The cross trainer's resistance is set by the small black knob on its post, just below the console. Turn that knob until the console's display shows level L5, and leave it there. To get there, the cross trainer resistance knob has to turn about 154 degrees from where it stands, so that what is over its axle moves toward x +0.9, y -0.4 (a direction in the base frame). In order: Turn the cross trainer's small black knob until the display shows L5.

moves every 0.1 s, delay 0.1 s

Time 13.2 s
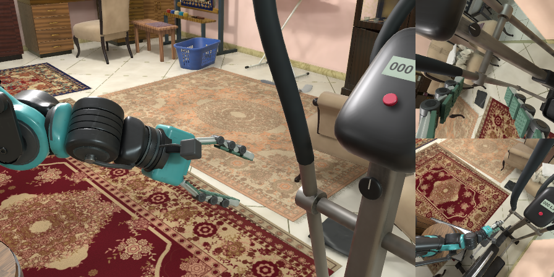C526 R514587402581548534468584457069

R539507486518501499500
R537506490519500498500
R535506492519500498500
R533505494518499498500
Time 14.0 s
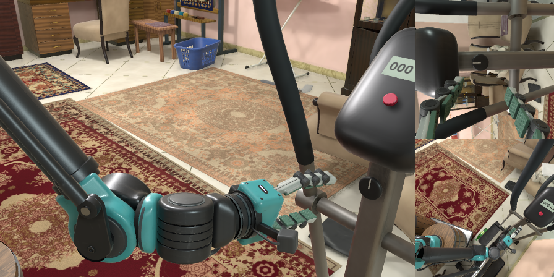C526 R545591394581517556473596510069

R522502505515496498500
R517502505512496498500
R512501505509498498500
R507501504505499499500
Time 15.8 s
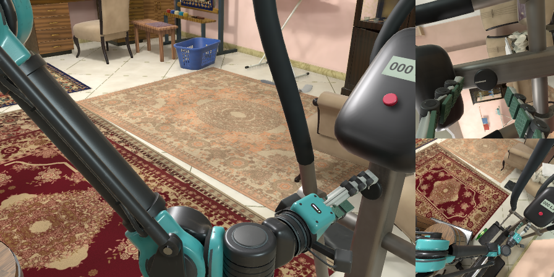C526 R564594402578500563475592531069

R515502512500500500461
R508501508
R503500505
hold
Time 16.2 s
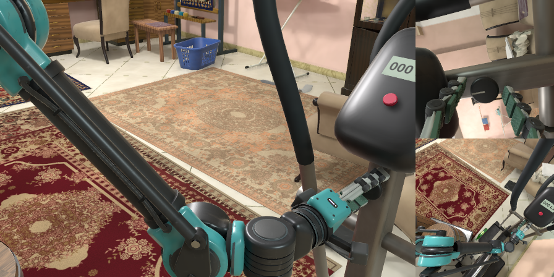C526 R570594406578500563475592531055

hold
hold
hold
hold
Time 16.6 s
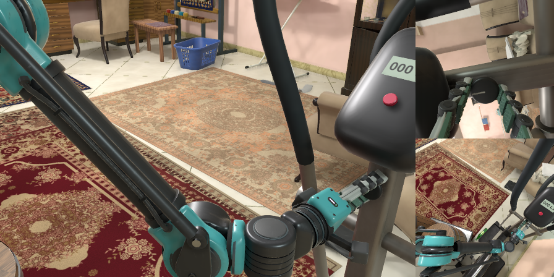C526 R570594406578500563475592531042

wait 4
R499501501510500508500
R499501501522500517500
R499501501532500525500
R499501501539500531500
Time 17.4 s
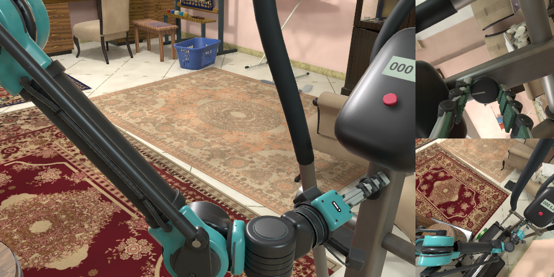C526 R570594406578500563460577550042

R499501501541500534500
R499501501542500534500
R499501501542500534500
R499501501542499534500
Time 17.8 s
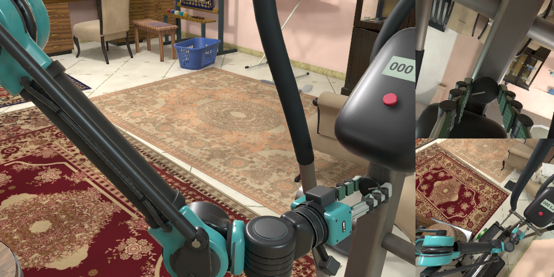C526 R570594406578499562438509578042

R499501501542499534500
R498501501542499534500
R498501502542499534500
R498501502541499533500
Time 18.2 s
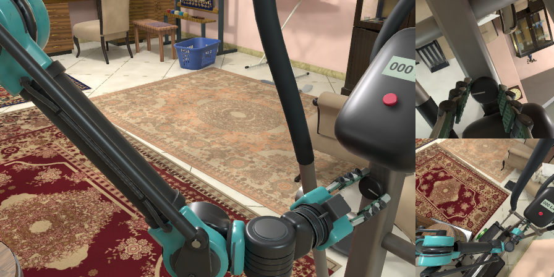C526 R571594406578499562453434559042

R498501502537499530500
R498501502532499526500
R498500502524499520500
R498500502516499513500
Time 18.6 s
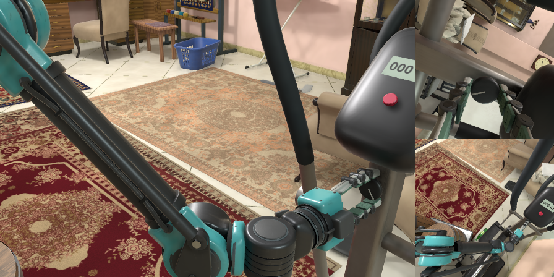C526 R571594406578500562488402514042

R498500502509500507500
hold
hold
R497500502500499501528
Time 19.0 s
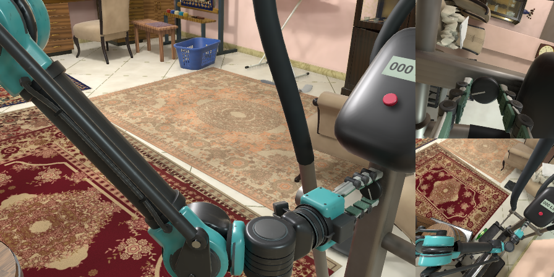C526 R571594406579500562497400503042

hold
R496500501
hold
R497500499500500500500
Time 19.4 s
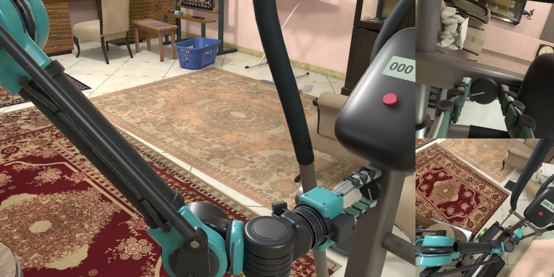C526 R570594406578500562497400503052

R496501498
R491501494
R484500489
R476500482
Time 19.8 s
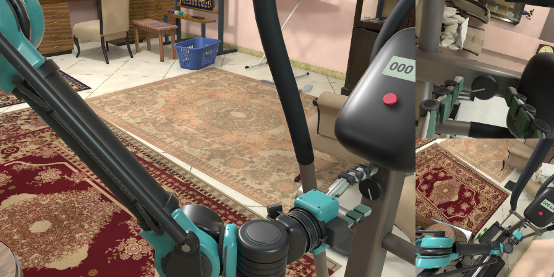C526 R567594403578500562497400503070

R470501477
R471501478
R475501481
R483500487
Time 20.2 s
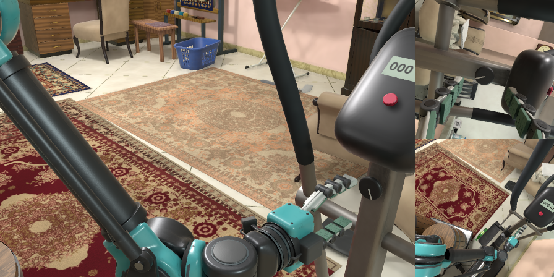C526 R553594392578500562497400503070

R490500493
R496501498
hold
hold
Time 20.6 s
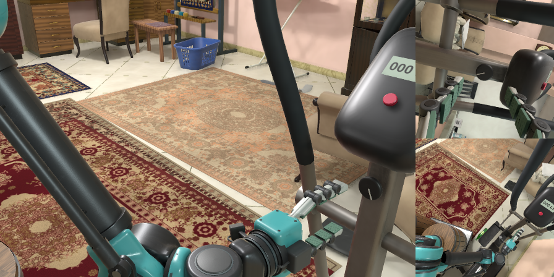C526 R551594390578500562497400503070

R500500501
hold
hold
hold
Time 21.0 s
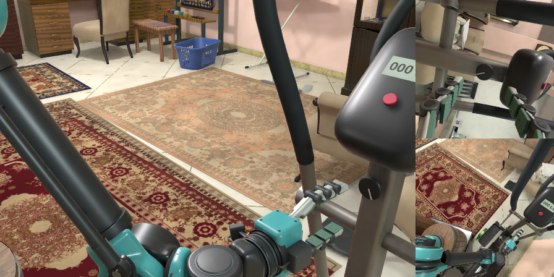C526 R551594390578500562497400503070

hold
hold
hold
hold
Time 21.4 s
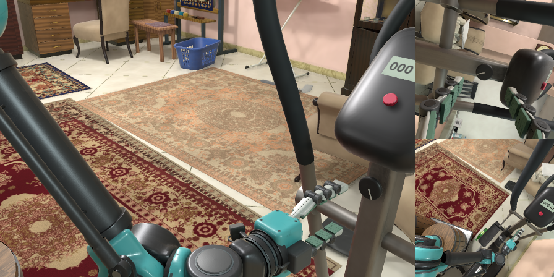C526 R551594390578500562497400503070

done
